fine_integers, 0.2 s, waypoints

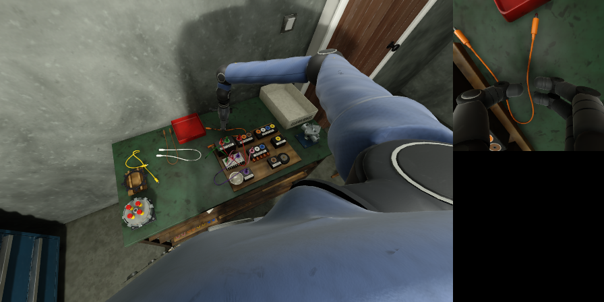R 800 -312 869, 0 0 -100, 89 -45 0, 16, tips 0 -20 159, 15 19 160, -15 18 160. Base. Head -24 58. Camera 121 -36 1743, 48 -21 -85, -40 -92 0
79965,-31224,86891,-26772,-16399,-64,1616,0,-2015,15885,1517,1873,15994,-1517,1830,16015,0,0,0,-4114,10124

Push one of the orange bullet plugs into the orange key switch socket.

80323,-30196,84008,-26662,-16702,-129,1635,0,-2053,15884,1517,1806,16026,-1517,1857,16029,-1,0,2,-4117,10124
